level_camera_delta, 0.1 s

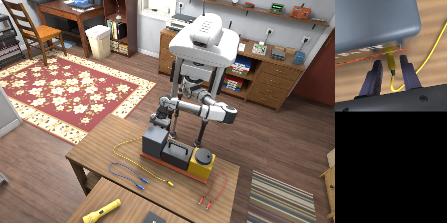R 11 885 743, -17 91 -38, -91 0 41, 30. Base. Camera 1807, 6 68 73, 100 -9 0

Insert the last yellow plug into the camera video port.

R501496501500500500500 B500500500
